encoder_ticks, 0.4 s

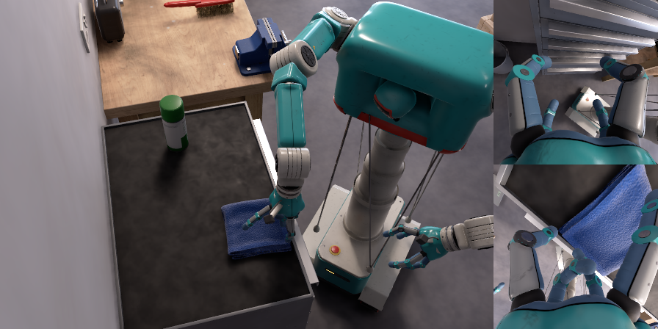R joints 112 23 -117 44 134 -71 169, 628 -106 1035, 14 4 -99, -72 -68 -13, 31, tips 0 -42 123, 97 0 107, 0 2 120, 18 0 80. L joints 63 66 -64 104 -73 41 -51, 506 162 970, 24 -70 -67, -10 -70 70, 91, tips 0 52 123, 52 0 123, 0 -52 123, -52 0 123. Torso joints 445. Camera 1237 147 2109, -53 -31 -79, -51 86 0
3317,2305,713,2546,3571,1241,3971,31,0,-42,123,97,0,107,0,2,120,18,0,80,2761,2799,1319,3231,1223,2511,1466,91,0,52,123,52,0,123,0,-52,123,-52,0,123,445

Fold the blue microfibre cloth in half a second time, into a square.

3329,2332,712,2589,3568,1244,3974,39,0,-43,123,74,0,121,0,16,124,9,0,97,2762,2799,1318,3232,1221,2511,1469,91,0,52,123,52,0,123,0,-52,123,-51,0,123,445
